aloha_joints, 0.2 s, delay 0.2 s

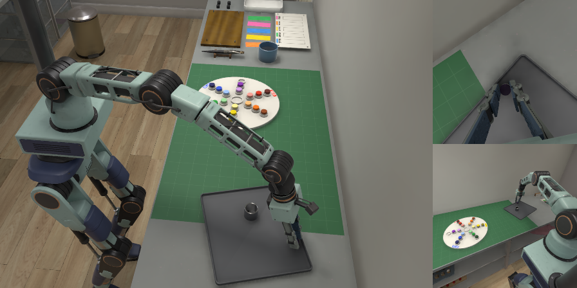R joints 20 73 0 43 2 46 -4, 751 -262 858, 29 -8 -95, -31 -95 -1, 24. Torso joints 402. Base. Camera 585 -940 1867, -7 72 -69, 99 10 0
[0.354, 1.274, -0.007, 0.755, 0.037, 0.810, -0.062, 0.18, 0.402, 0.000, 0.000, 0.000]

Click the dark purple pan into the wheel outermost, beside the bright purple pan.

[0.339, 1.166, -0.005, 0.854, 0.035, 0.817, -0.062, 0.11, 0.402, 0.000, 0.000, 0.000]
